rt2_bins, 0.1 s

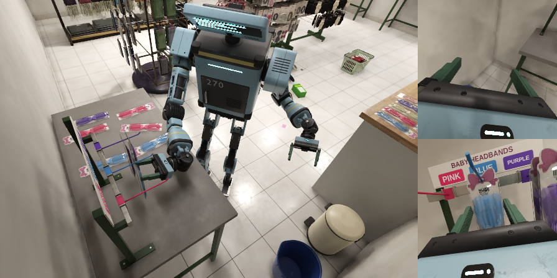R 681 -159 250, 74 -56 36, -60 -80 0, 68. L 277 482 141, 96 -2 -28, -8 -98 -19, 110. Base. Camera 1065 229 996, -64 -19 -74, -34 94 5

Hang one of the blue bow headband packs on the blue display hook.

0 128 128 128 128 128 128 72 128 128 128 128 128 128 0 128 128 128
